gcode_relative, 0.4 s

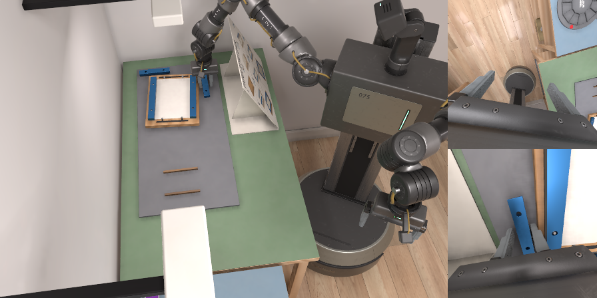R -28 -710 809, 0 0 -100, 52 -85 0, 35. L 581 88 1161, 0 0 -100, 0 -100 0, 110. Base. Camera 1184 -72 2166, -54 -25 -80, -39 92 -2

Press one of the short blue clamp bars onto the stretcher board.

T1 G91 G1 X0.0 Y-0.3 Z-4.2
